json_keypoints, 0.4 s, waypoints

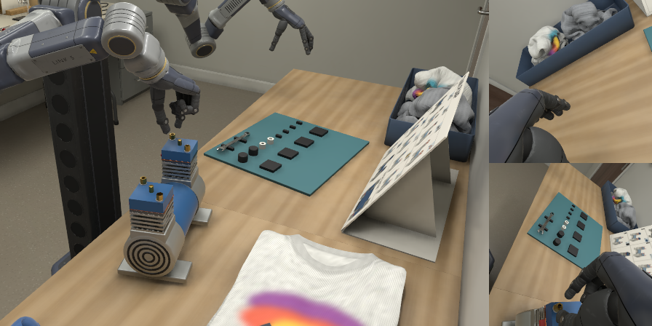R 382 -299 1008, 0 0 -100, 27 96 0, 7, tips 15 31 125, 15 63 125, 7 44 74, -10 40 66, -21 39 59. L 374 447 975, 0 0 -100, -97 -26 0, 96, tips 15 12 123, 21 -106 124, 4 -106 125, -13 -107 122, -28 -104 102. Base. Camera 857 -1070 1425, -33 81 -49, 91 40 5
{"right": {"points": [381.9, -299.2, 1127.9, 378.1, -312.2, 1008.0, 385.3, -286.3, 1007.9], "thumb": [15.0, 31.3, 124.7], "index": [15.3, 62.5, 125.3], "middle": [6.6, 43.9, 74.1], "ring": [-9.9, 40.1, 66.1], "little": [-21.0, 39.1, 59.2]}, "left": {"points": [373.5, 447.0, 1094.7, 317.7, 432.0, 974.6, 429.7, 462.0, 974.9], "thumb": [15.1, 12.0, 123.1], "index": [21.1, -105.7, 124.2], "middle": [4.0, -106.2, 125.3], "ring": [-12.5, -106.9, 121.5], "little": [-28.1, -104.4, 102.2]}, "base": [0.0, 0.0, 0.000]}

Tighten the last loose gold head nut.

{"right": {"points": [382.5, -298.7, 1109.7, 377.9, -311.7, 989.7, 386.4, -286.1, 989.6], "thumb": [15.2, 31.4, 124.8], "index": [15.5, 62.2, 125.2], "middle": [6.6, 44.1, 73.6], "ring": [-10.0, 40.2, 65.9], "little": [-21.0, 39.0, 58.9]}, "left": {"points": [373.7, 447.0, 1094.7, 317.9, 432.0, 974.6, 429.9, 462.0, 974.8]}, "base": [-0.1, 0.0, 0.000]}
